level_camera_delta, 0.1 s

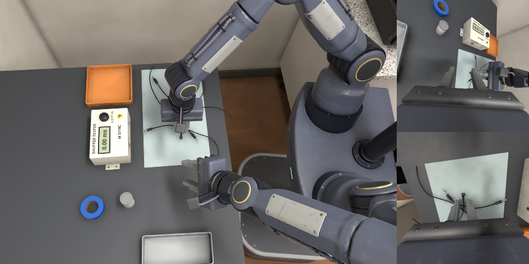R -4 884 413, 0 99 -11, -100 0 -6, 15. L 15 772 241, -55 72 43, -8 -56 82, 40. Camera 919, 5 91 41, 100 -5 0

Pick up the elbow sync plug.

R499513499500501500500 L500500500
